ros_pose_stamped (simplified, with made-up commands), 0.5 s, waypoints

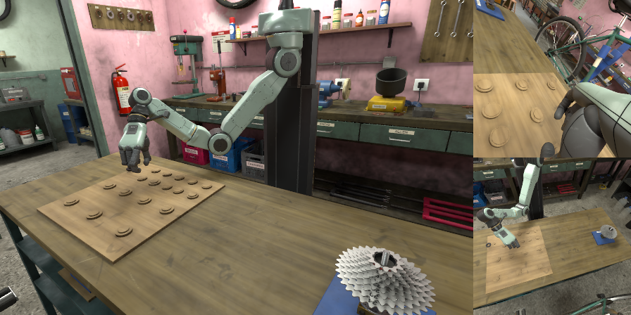R 510 -405 95, 3 0 -100, 95 32 3, 29, tips 22 22 129, 22 90 130, 8 52 89, -13 49 79. Base. Camera 1150 226 450, -86 -36 -37, -36 93 -5
pose: {position: {x: 0.5103, y: -0.4048, z: 0.0948}, orientation: {x: 0.582, y: 0.813, z: 0.007, w: 0.012}}
gripper: {position: 0.0292}
thumb: {thumb_x: 0.0221, thumb_y: 0.0225, thumb_z: 0.1291}
index: {index_x: 0.0221, index_y: 0.0896, index_z: 0.1301}
middle: {middle_x: 0.0083, middle_y: 0.0521, middle_z: 0.0890}
ring: {ring_x: -0.0133, ring_y: 0.0487, ring_z: 0.0793}
base: {forward: 0.0000, left: 0.0000, turn_left: 0.000}

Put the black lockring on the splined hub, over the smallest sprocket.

pose: {position: {x: 0.4065, y: -0.5627, z: 0.0750}, orientation: {x: 0.542, y: 0.841, z: 0.005, w: 0.009}}
gripper: {position: 0.0289}
thumb: {thumb_x: 0.0222, thumb_y: 0.0227, thumb_z: 0.1290}
index: {index_x: 0.0221, index_y: 0.0897, index_z: 0.1302}
middle: {middle_x: 0.0083, middle_y: 0.0522, middle_z: 0.0885}
ring: {ring_x: -0.0132, ring_y: 0.0487, ring_z: 0.0794}
